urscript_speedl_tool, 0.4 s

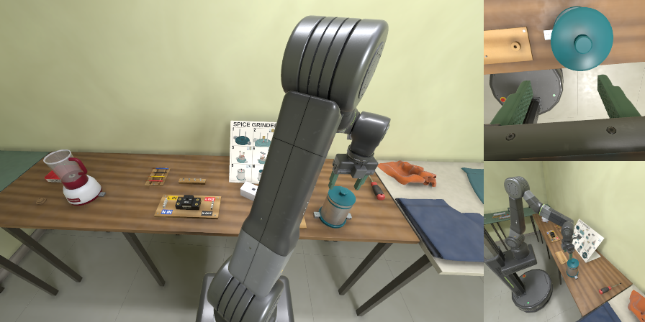R 347 510 476, 0 100 0, 100 0 -4, 76. Base. Camera 738, 0 64 76, 100 0 0

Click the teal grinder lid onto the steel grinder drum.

speedl(in_tool([-0.023, -0.021, -0.023, 0.00, 0.01, 0.00]), a=5)
rq_move(0)
set_base([0.000, 0.000, 0.000])
